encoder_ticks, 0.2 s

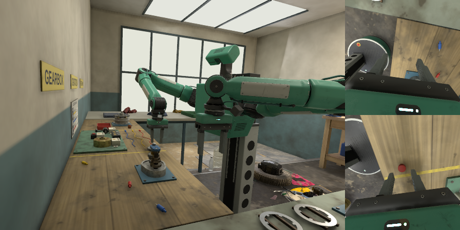R joints 114 29 -121 124 -82 64 6, 442 -96 77, 0 0 -100, 99 -15 0, 42. L joints 119 75 -112 118 -81 92 -56, 474 398 171, 0 -1 -100, 99 -15 0, 71. Torso joints 553. Base. Camera 900 876 360, -49 -86 -12, -87 49 5
3341,2377,676,3456,1112,2772,2118,42,3397,2897,777,3390,1130,3090,1406,71,553,0,0,2048

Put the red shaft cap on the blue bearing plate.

3335,2381,658,3464,1092,2758,2124,42,3397,2898,777,3390,1129,3089,1406,71,554,0,0,2048
